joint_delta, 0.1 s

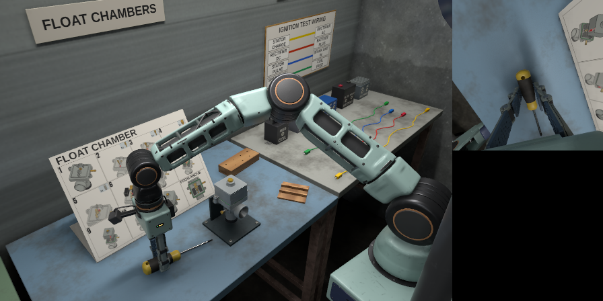R joints -15 58 58 81 -50 69 -9, 415 431 29, 0 -1 -100, 100 -3 0, 32. Torso joints 283. Base. Camera -198 622 719, 71 -47 -52, -56 -82 -3

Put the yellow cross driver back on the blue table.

R500500500500500500500518
